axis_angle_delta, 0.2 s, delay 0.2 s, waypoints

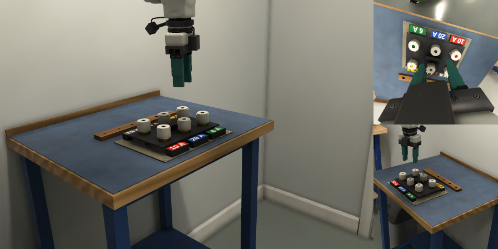R 539 -98 172, 0 0 -100, 14 99 0, 47. Base. Camera 334 826 373, 20 -93 -32, -98 -20 -3

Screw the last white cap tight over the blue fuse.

position: 0.1 0.0 1.0; rotation: 0.33 0.83 0.44 0.2
base: 0.0 0.0 0.0
